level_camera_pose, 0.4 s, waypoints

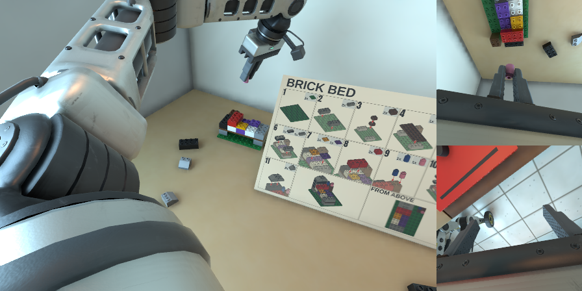R 583 285 -320, 0 100 0, 58 0 -81, 110. L 83 243 594, -29 91 30, -74 -1 -68, 14. Base. Head 54 40. Camera 469, 0 65 76, 100 0 0
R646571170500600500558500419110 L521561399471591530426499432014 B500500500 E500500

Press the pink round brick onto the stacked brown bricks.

L518586421484591539408500462000
